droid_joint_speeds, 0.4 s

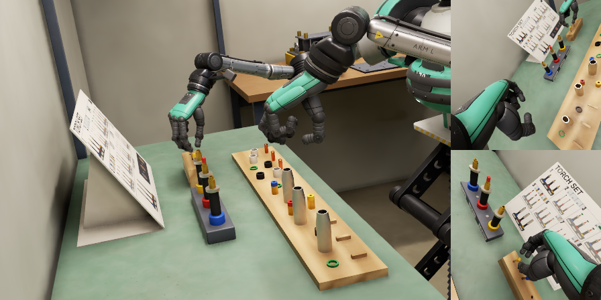R joints 65 37 -41 76 63 -73 -8, 646 -221 93, -1 0 -100, 86 51 0, 16, tips 15 31 124, 24 62 126, 7 62 125, -9 40 66, -22 39 59. L joints 86 70 -59 102 90 -75 1, 527 288 220, -1 0 -100, -86 50 0, 15, tips 17 -26 106, 17 -68 107, 6 -44 74, -10 -40 66, -21 -39 60. Torso joints 252. Base. Camera 774 1106 519, -15 -93 -32, -97 20 -12

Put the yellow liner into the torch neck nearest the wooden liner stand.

[-0.06, 0.00, -0.01, 0.01, -0.02, 0.05, 0.00, 0.88, 0.000, 0.005, 0.000, -0.001, -0.005, -0.001, 0.000, -0.005, -0.001, -0.001, 0.000, -0.003, 0.002, 0.000, -0.003, 0.00, 0.00, 0.00, 0.00, 0.00, 0.00, 0.00, 0.84, 0.000, 0.000, 0.000, 0.000, 0.000, 0.000, 0.000, 0.000, 0.000, 0.000, 0.000, 0.000, 0.000, 0.000, 0.000, 0.000, 0.000, 0.000, 0.000]
